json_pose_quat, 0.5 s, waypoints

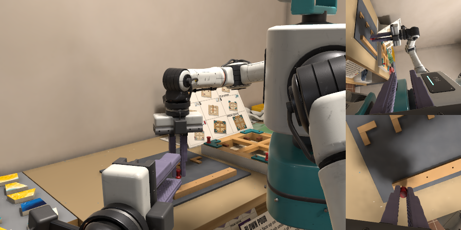R 389 -176 79, 1 0 -100, -88 -48 0, 15. L 270 227 250, 0 -100 0, 1 0 100, 30. Base. Camera 104 704 458, 31 -92 -23, -95 -32 -2
{"right": {"position": [0.389, -0.176, 0.079], "rotation": [0.001, -0.859, 0.512, -0.003], "gripper": 0.015}, "left": {"position": [0.270, 0.227, 0.250], "rotation": [0.709, 0.706, 0.004, -0.005], "gripper": 0.030}, "base": [0.000, 0.000, 0.000]}

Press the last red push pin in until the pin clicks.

{"right": {"position": [0.347, -0.373, 0.097], "rotation": [-0.001, -0.859, 0.512, -0.002], "gripper": 0.000}, "left": {"rotation": [0.709, 0.705, 0.003, -0.006]}}
